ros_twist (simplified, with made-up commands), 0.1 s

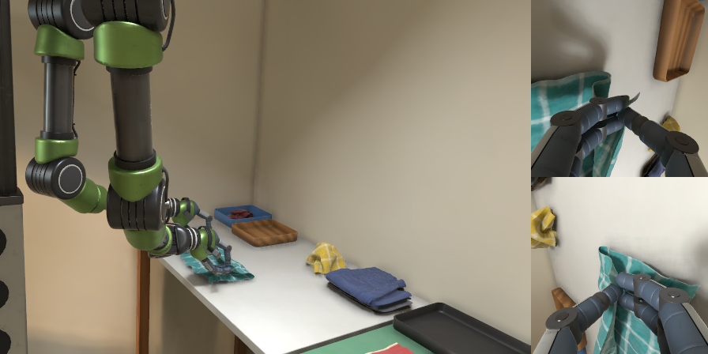R 488 142 846, 71 7 -70, -70 -7 -71, 0, tips 0 -5 146, 12 5 147, -12 4 147. L 529 345 871, 71 -5 -71, 70 -5 71, 0, tips 0 7 144, 12 -3 146, -12 -2 146. Base. Camera -159 -983 1376, 55 81 -20, 83 -55 6

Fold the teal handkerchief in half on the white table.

right_twist: {linear: {x: -0.027, y: -0.010, z: -0.012}, angular: {x: 0.00, y: 0.00, z: 0.00}}
right_gripper: {position: 0.000}
right_thumb: {thumb_x: 0.000, thumb_y: 0.000, thumb_z: 0.000}
right_index: {index_x: 0.000, index_y: 0.000, index_z: 0.000}
right_middle: {middle_x: 0.000, middle_y: 0.000, middle_z: 0.000}
left_twist: {linear: {x: -0.046, y: 0.008, z: -0.041}, angular: {x: 0.00, y: 0.00, z: 0.00}}
left_gripper: {position: 0.000}
left_thumb: {thumb_x: 0.000, thumb_y: 0.000, thumb_z: 0.000}
left_index: {index_x: 0.000, index_y: 0.000, index_z: 0.000}
left_middle: {middle_x: 0.000, middle_y: 0.000, middle_z: 0.000}
cmd_vel: {linear: {x: 0.000, y: 0.000}, angular: {z: 0.00}}
